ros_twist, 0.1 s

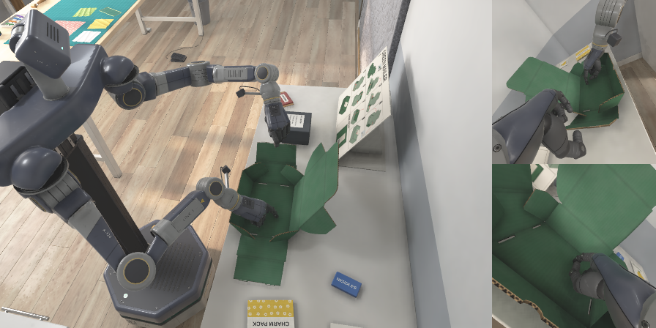R 556 -14 5, 7 3 -100, 99 13 8, 0, tips 33 78 94, 29 109 122, 5 40 63, -10 37 59, -22 38 55. L 575 232 137, 5 -10 -99, -40 91 -11, 24, tips 17 -19 106, 17 -72 108, 6 -44 74, -10 -41 64, -21 -39 59. Base. Camera 726 -608 973, -20 64 -74, 97 21 -8

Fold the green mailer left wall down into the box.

right_twist: {linear: {x: 0.000, y: 0.000, z: 0.000}, angular: {x: 0.00, y: 0.00, z: 0.00}}
right_gripper: {position: 0.000}
right_thumb: {thumb_x: 0.000, thumb_y: 0.000, thumb_z: 0.000}
right_index: {index_x: 0.000, index_y: 0.000, index_z: 0.000}
right_middle: {middle_x: 0.000, middle_y: 0.000, middle_z: 0.000}
right_ring: {ring_x: 0.000, ring_y: 0.000, ring_z: 0.000}
right_little: {little_x: 0.000, little_y: 0.000, little_z: 0.000}
left_twist: {linear: {x: -0.144, y: 0.061, z: 0.015}, angular: {x: 0.00, y: 0.00, z: 0.00}}
left_gripper: {position: 0.022}
left_thumb: {thumb_x: 0.000, thumb_y: 0.000, thumb_z: 0.000}
left_index: {index_x: 0.000, index_y: 0.000, index_z: 0.000}
left_middle: {middle_x: 0.000, middle_y: 0.000, middle_z: 0.000}
left_ring: {ring_x: 0.000, ring_y: 0.010, ring_z: 0.008}
left_little: {little_x: 0.000, little_y: 0.000, little_z: 0.000}
cmd_vel: {linear: {x: 0.000, y: 0.000}, angular: {z: 0.00}}
